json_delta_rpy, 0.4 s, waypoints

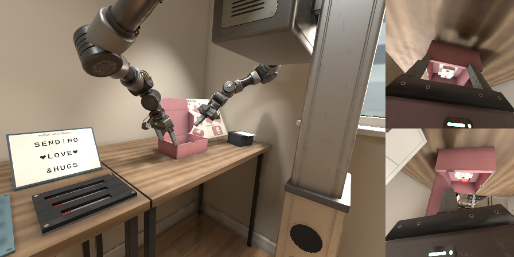R 493 -226 136, 25 68 -69, -95 5 -30, 0. L 469 5 81, -2 -44 -90, 100 -4 -1, 92. Base. Camera -147 540 299, 64 -74 -19, -75 -66 5

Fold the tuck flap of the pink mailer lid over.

{"right": {"position": {"x": 11.3, "y": -28.7, "z": 71.5}, "rotation": {"roll": -5.6, "pitch": -2.6, "yaw": -1.8}, "grip": 0.36}, "left": {"position": {"x": 0.0, "y": 2.4, "z": -13.0}, "rotation": {"roll": 1.1, "pitch": -0.2, "yaw": -0.1}}}
